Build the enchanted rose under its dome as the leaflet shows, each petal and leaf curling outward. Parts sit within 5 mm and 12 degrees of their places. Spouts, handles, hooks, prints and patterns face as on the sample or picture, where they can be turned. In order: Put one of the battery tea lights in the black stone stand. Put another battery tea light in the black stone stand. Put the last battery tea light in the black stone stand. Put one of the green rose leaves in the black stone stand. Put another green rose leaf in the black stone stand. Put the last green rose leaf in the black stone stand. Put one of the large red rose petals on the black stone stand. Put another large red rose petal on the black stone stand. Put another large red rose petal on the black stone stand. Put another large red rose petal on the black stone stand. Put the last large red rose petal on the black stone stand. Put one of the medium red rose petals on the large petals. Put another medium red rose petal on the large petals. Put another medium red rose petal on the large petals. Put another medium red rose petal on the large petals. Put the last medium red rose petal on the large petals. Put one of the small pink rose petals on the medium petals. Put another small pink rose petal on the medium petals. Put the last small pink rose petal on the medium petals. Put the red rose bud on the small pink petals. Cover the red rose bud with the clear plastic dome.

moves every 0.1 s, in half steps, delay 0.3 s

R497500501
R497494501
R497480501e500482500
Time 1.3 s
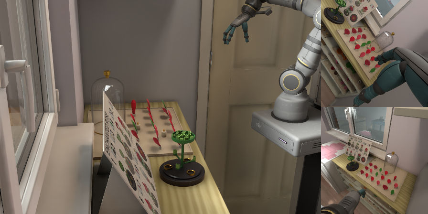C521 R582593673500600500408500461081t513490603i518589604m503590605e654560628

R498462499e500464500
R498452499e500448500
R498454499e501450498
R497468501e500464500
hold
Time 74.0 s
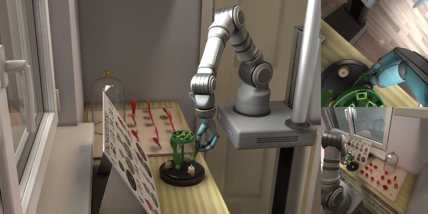C521 R534653550451587495587550502000t512532605i516544605m503545604e561560611

R513464505500502500500t500498500
R516450512500516500500t501499500
R516446516500532500500i501501500
R506460525501554503500m500501501
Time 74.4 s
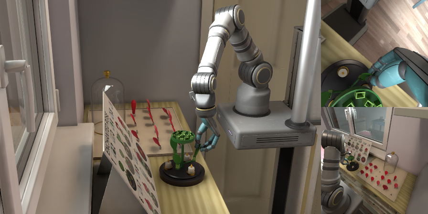C521 R534652550451587495587550502005t511530605i517547605m503548604e562560611

R499478530501570503500
R492494534501580503500i500501501
R488500537502584501500t500498500i500503500m500503500
R488502537502586501500i500503500
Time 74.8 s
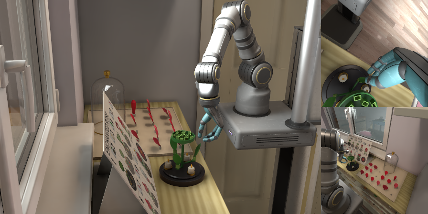C521 R537644553450586505585550486006t512530605i517548605m503548605e567556614

R487502539503586502500
R485502538503588502500
R484502539503586499500
R484502539503586499500t501500500
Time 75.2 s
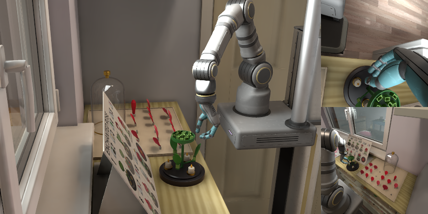C521 R535644559457586528569552449010t512528605i517551605m503551605e571554616

R484502539503586499500
R484504539504586500500
R484502539502586501500
R483502541503586499500
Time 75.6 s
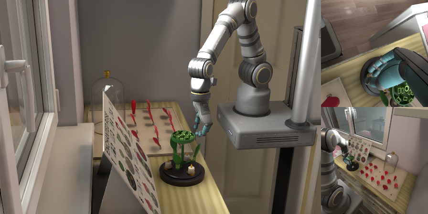C521 R533645567478585548533553422011t513528605i517551605m503551605e573552618

R484502544503586499500
R482502543503586499500
R484502544503586499500
R483502546504586498500
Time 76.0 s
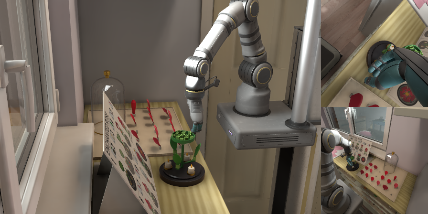C521 R532645573500584554497554416011t513528605i517551605m503551605e575552619

R483502546502586497500
R484502547502586497500
R484502547501586498500
R484502547501586498500
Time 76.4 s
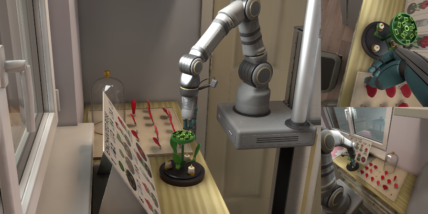C521 R530646579527583549459556428011t513528605i517551605m503551605e576551621

R482506547502586497500
R469520545500584496500
R452540539500578496500
R431562527499558497500
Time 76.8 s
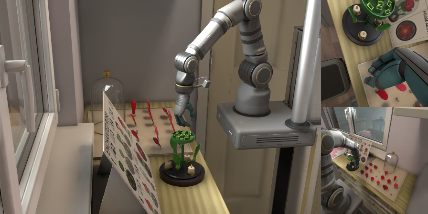C521 R528646586548582531431557455011t513528605i517551605m503551605e577550623

R421576512500536500500
R427570502
R444556497
R467532497
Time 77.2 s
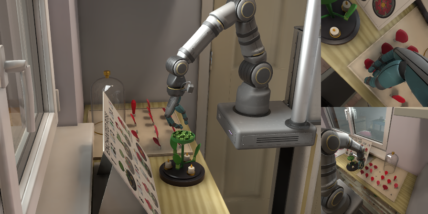C521 R519654591558581508420559488011t513528605i517551605m503551605e568554621

hold
hold
R499500502
hold
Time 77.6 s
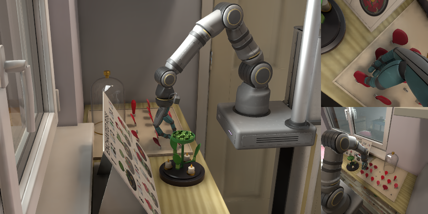C521 R512661590558581507420559490011t513528605i517551605m503551605e561558619

hold
R507508504
R513516505
R519524507
R519524504
R514518504
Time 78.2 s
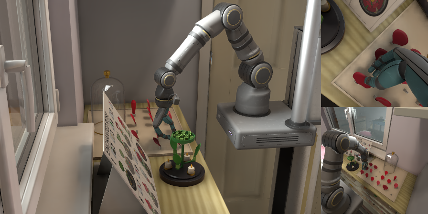C521 R512662591558581507419558490011t513528605i517551605m503551605e560558618

hold
hold
Rt500503500i500498500m500498500
Rt500505500i500496500m500495500
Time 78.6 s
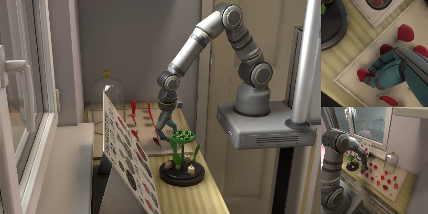C521 R515666591558581507419558490011t513528605i517551605m503551605e560558618

Rt500505500i500495500
Rt500505500i500495500m500495500
Rt500505500i500495500m500495500
Rt500502500i500495500m501495500
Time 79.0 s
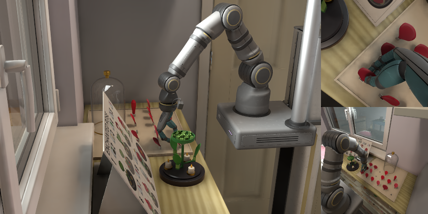C521 R515666591558581507419558490005t513531605i517549605m503549605e560558618

Rt500506497i500497498m501499499
Rt501512495i500494497m501499498
Rt502517493i499492496m500498498
R499492502i499492496m500496498
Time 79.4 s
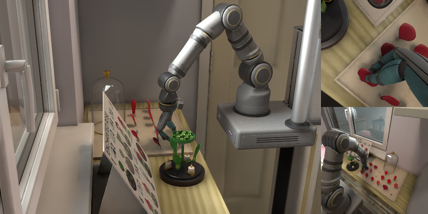C521 R515666591558581507419558490000t513532605i518545606m503544606e560558618

R497484501i499491496m500495498
R497472501t501514495
R497462501
R497460501
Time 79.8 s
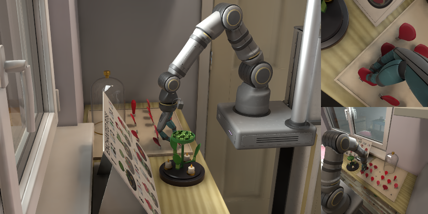C521 R515666591558581507419558490000t513535604i517545605m504546605e560558618

R497466501
R497478501
hold
hold
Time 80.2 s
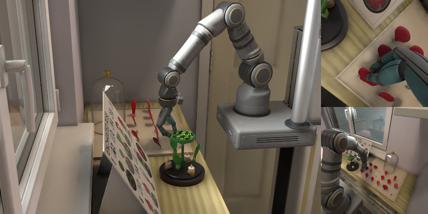C521 R515661591558581507419558490000t513535604i518545605m504545605e563557619

hold
hold
R497486489
R496470472
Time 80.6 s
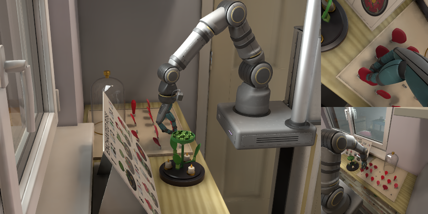C521 R515658591558581507419558490000t513535604i518545605m504545605e564556620

R490444446500500504500
R489424424
R484404405500502507500
R484392393499502509500
R480386387499502509500
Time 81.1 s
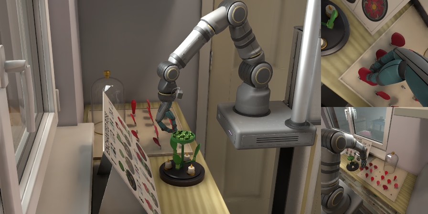C521 R514653586557582507419557490000t513535604i518545605m504545605e566555619

R482384383499502509500
R482384383499502509500
R483394386498502508500
R486444404499502506500
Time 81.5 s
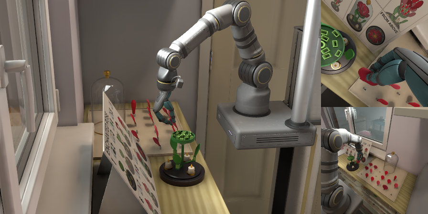C521 R511636569553585507416553490000t513535604i518545605m504545605e567556614

R489504427499502506500
R492544458
R495554481
R498538496
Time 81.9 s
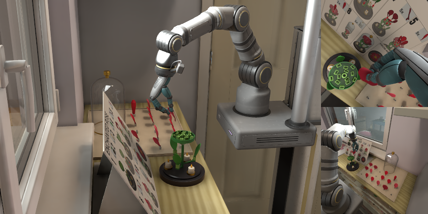C521 R508621551550587506414550491000t513535604i518545605m504545605e563561607

hold
hold
Rt502513494m500495497
hold
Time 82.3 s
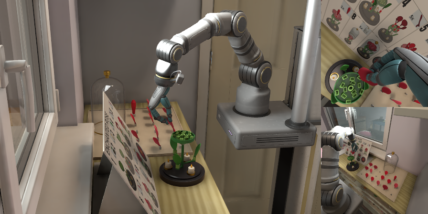C521 R508629547548587506413549492000t513535604i518545605m504545605e562562605

hold
R500502504498500499500
R501506505496502500500
R501512505
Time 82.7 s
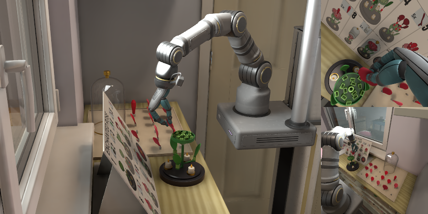C521 R508629547548587506413548492000t513535604i517545605m503545605e562562605

R502514504
R503516502
R503516502
R503518502
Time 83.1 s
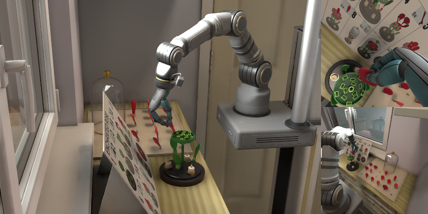C521 R508630547548587504413548491000t513535604i517545605m503545604e562562605

R502522504
hold
hold
hold
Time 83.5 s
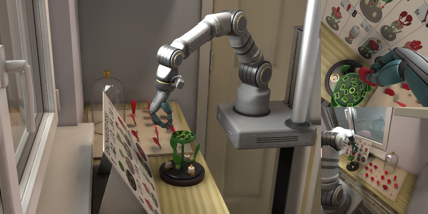C521 R508632547548588503413548491000t513535604i517545605m503544604e562562605

R503506502
hold
hold
R502502501t501507498i500495498m500498499
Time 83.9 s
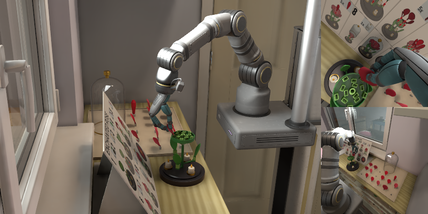C521 R508634547548588503413548491000t513535604i517545605m503545604e562562605

R501500503t500501500i500499500m500499500
R499500502t500499500i500501500m500501500
Rt500499500i500502500m500502500
R499498502t500498500i500502500m500503500
R497494501i500503500m500503500
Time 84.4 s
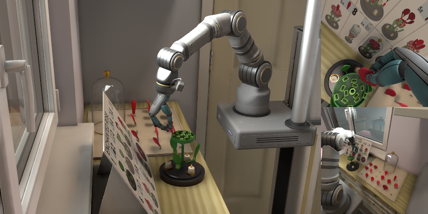C521 R508634547548588503413548491000t513534604i518546605m503545605e562562605

R490482501t500498500
R483470506t500498500
R469470533499498497500t500498500
R462480566500498496500t500498500i500501500m500501501
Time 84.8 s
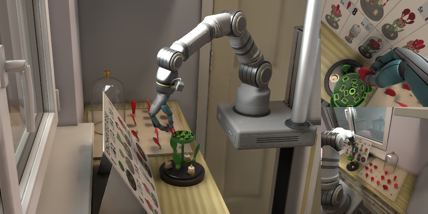C521 R508634547548588504413548491004t513532604i518548605m503548604e562562605

R456504604501498491500
R457526630502498489500t500498500i500502500m500502501
R458542644503496488500
R461552646503496488500i500501500
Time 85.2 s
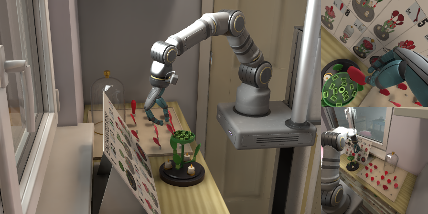C521 R503630553549587504414550491007t513530604i518550605m503549605e561562607

R465572635503496488500t500499500
R470592615503498490500
R479612580
R487616546
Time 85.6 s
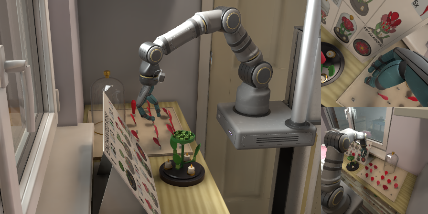C521 R497637575555583506417555490010t513528604i518551605m503551606e558561614

R495600520
R499574506500498500500
R501544503
hold
